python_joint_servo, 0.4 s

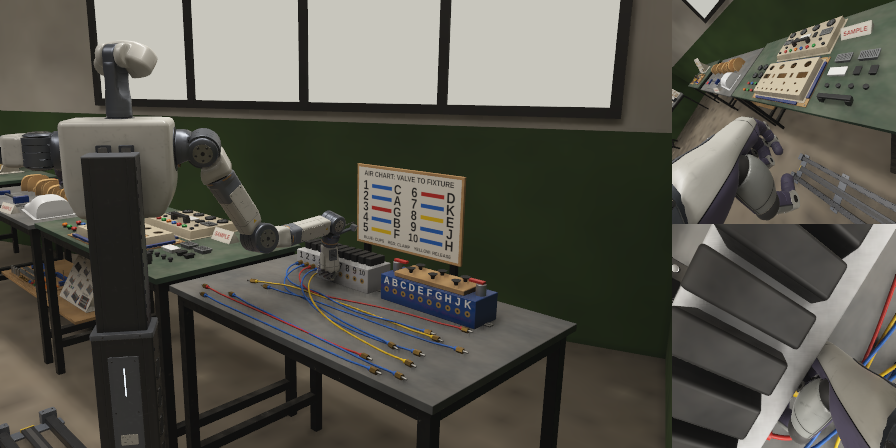R joints 12 25 51 66 18 -92 99, 404 -617 33, 67 36 -65, -59 -28 -76, 1, tips 17 35 105, 19 57 107, 6 45 63, -10 43 55, -22 42 51. L joints 89 68 -94 127 54 -69 66, 501 254 317, 0 0 -100, -100 0 0, 15, tips 17 -25 106, 17 -68 107, 6 -44 74, -10 -40 66, -21 -39 60. Torso joints 884. Base. Camera -1789 -329 728, 96 -15 -22, -15 -99 0
right.servo_j([0.208, 0.432, 0.889, 1.158, 0.315, -1.613, 1.727])
right.gripper.move(0.001)
right.move_thumb(0.017, 0.035, 0.105)
right.move_index(0.019, 0.057, 0.107)
right.move_middle(0.006, 0.045, 0.063)
right.move_ring(-0.010, 0.043, 0.055)
right.move_little(-0.022, 0.042, 0.051)
left.servo_j([1.556, 1.185, -1.633, 2.216, 0.936, -1.209, 1.159])
left.gripper.move(0.015)
left.move_thumb(0.017, -0.025, 0.106)
left.move_index(0.017, -0.068, 0.107)
left.move_middle(0.006, -0.044, 0.074)
left.move_ring(-0.010, -0.040, 0.066)
left.move_little(-0.021, -0.039, 0.060)
torso.move(0.884)
base.move(0.000, 0.000, 0.000)

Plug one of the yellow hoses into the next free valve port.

right.servo_j([0.197, 0.441, 0.790, 1.195, 0.227, -1.622, 1.811])
right.gripper.move(0.000)
right.move_thumb(0.022, 0.054, 0.094)
right.move_index(0.023, 0.036, 0.092)
right.move_little(-0.021, 0.042, 0.051)
left.servo_j([1.556, 1.184, -1.633, 2.217, 0.934, -1.210, 1.161])
left.gripper.move(0.016)
left.move_thumb(0.016, -0.025, 0.106)
left.move_index(0.017, -0.069, 0.107)
left.move_middle(0.006, -0.044, 0.075)
